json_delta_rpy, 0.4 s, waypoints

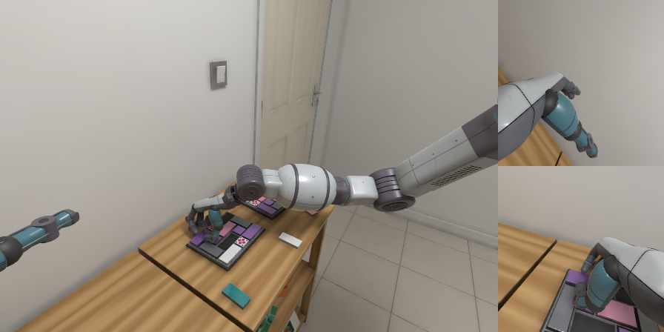R 784 -170 20, 11 38 -92, 96 -28 0, 14, tips 24 33 134, 26 80 136, 9 55 79. L 814 227 384, 36 -93 -9, -93 -37 8, 119, tips 21 13 152, 30 -130 154, 6 -130 154. Camera 455 361 596, 27 -85 -46, -95 -31 2

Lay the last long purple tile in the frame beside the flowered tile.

{"right": {"position": {"x": 0.2, "y": 0.2, "z": -0.9}, "rotation": {"roll": 0.0, "pitch": -0.1, "yaw": 0.0}, "grip": 0.14, "thumb": {"thumb_x": -0.1, "thumb_y": -1.6, "thumb_z": 0.0}, "index": {"index_x": -0.1, "index_y": 2.3, "index_z": 0.0}, "middle": {"middle_x": 0.0, "middle_y": 0.0, "middle_z": -0.1}}, "left": {"position": {"x": 0.2, "y": 0.1, "z": 0.0}, "thumb": {"thumb_x": -0.1, "thumb_y": 0.0, "thumb_z": 0.0}}}
